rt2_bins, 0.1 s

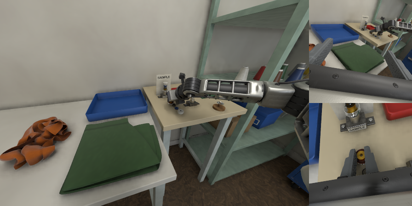R 581 -313 26, 77 -6 -63, -8 -100 0, 17. L 290 257 183, 64 -76 -7, -76 -65 2, 110. Base. Camera 125 -33 299, 81 -32 -49, -36 -93 0

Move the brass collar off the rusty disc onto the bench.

0 128 128 129 128 128 128 255 128 128 128 128 128 128 0 128 128 128
